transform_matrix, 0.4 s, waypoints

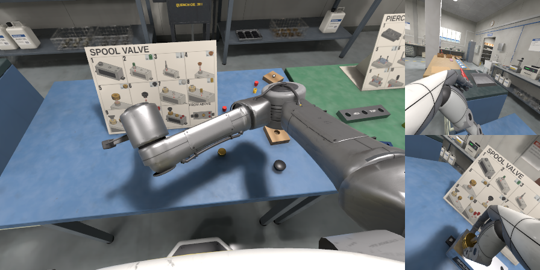R 475 126 83, 0 0 -100, 98 18 0, 20, tips 14 24 134, 18 71 135, 7 49 67, -11 46 60. L 412 515 330, 75 6 -66, -7 -98 -17, 104, tips 9 10 133, 25 -112 135, 6 -113 135, -11 -113 131. Base. Head -6 54. Camera 126 -3 577, 58 -6 -81, -10 -100 0
right matrix: -0.184 0.983 -0.003 0.475 0.983 0.184 0.005 0.126 0.005 -0.002 -1.000 0.083; gripper: 0.020; thumb: 0.014 0.024 0.134; index: 0.018 0.071 0.135; middle: 0.007 0.049 0.067; ring: -0.011 0.046 0.060
left matrix: 0.657 -0.070 0.751 0.412 -0.177 -0.982 0.064 0.515 0.733 -0.175 -0.657 0.330; gripper: 0.104; thumb: 0.009 0.010 0.133; index: 0.025 -0.112 0.135; middle: 0.006 -0.113 0.135; ring: -0.011 -0.113 0.131
base: 0.000 0.000 0.000
head: -0.100 0.942

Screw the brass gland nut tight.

right matrix: -0.170 0.985 -0.006 0.476 0.985 0.170 -0.004 0.122 -0.003 -0.006 -1.000 0.083; gripper: 0.005; thumb: 0.017 0.040 0.130; index: 0.018 0.058 0.131; middle: 0.007 0.049 0.068
left matrix: 0.656 -0.070 0.751 0.412 -0.178 -0.982 0.065 0.515 0.733 -0.176 -0.657 0.330
head: -0.097 0.941
